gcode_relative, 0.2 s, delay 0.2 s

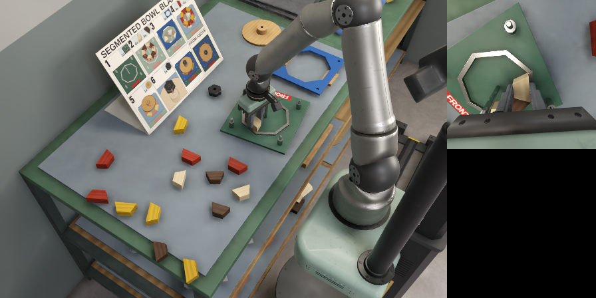R 435 -114 45, 2 0 -100, 26 96 0, 29. Camera -18 739 1162, 34 -50 -80, -84 -55 -1

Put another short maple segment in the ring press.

G91 G1 X0.0 Y0.0 Z0.0 A0.0 B0.0 C0.0 S43.7
